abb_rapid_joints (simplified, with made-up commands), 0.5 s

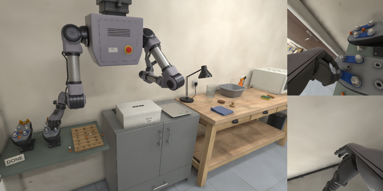R joints -46 18 139 42 64 -153, 237 -423 664, 2 -73 68, 82 40 41, 96, tips 15 -12 123, 26 105 124, 5 106 125, -16 106 122, -40 102 103. L joints -20 4 95 -22 -103 137, 187 383 189, 0 0 -100, 72 -69 0, 1, tips 13 -34 124, 21 -57 125, 5 -44 72, -11 -40 63, -27 -38 57. Torso joints 755. Base. Camera -971 302 813, 83 -43 -34, -45 -89 3
T_ROB_R: MoveAbsJ [-46.5,17.6,139.5,41.9,64.1,-152.5], v10, fine, tool0;
T_ROB_R: g_MoveTo 96.0;
T_ROB_R: Set_thumb [15.0,-12.1,123.1];
T_ROB_R: Set_index [25.9,105.4,124.4];
T_ROB_R: Set_middle [5.0,106.3,125.3];
T_ROB_R: Set_ring [-16.1,106.2,121.7];
T_ROB_R: Set_little [-39.7,102.0,103.2];
T_ROB_L: MoveAbsJ [-19.6,3.5,95.3,-21.6,-103.0,136.9], v10, fine, tool0;
T_ROB_L: g_MoveTo 1.3;
T_ROB_L: Set_thumb [12.8,-34.3,123.7];
T_ROB_L: Set_index [21.3,-57.4,125.3];
T_ROB_L: Set_middle [5.0,-43.7,71.6];
T_ROB_L: Set_ring [-11.4,-40.1,63.4];
T_ROB_L: Set_little [-27.1,-37.9,57.2];
Set_torso [755.4];
Set_base [0.0,0.0,0.0];

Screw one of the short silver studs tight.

T_ROB_R: MoveAbsJ [-46.5,17.5,139.5,41.7,64.0,-152.4], v10, fine, tool0;
T_ROB_L: MoveAbsJ [-36.3,3.5,101.6,-38.2,-63.0,96.1], v150, fine, tool0;
T_ROB_L: g_MoveTo 0.0;
T_ROB_L: Set_thumb [19.6,-63.2,110.6];
T_ROB_L: Set_index [18.4,-28.1,109.6];
T_ROB_L: Set_middle [5.0,-43.7,66.8];
T_ROB_L: Set_ring [-11.4,-40.6,58.6];
T_ROB_L: Set_little [-27.2,-37.9,54.4];
Set_base [0.0,-0.1,0.0];
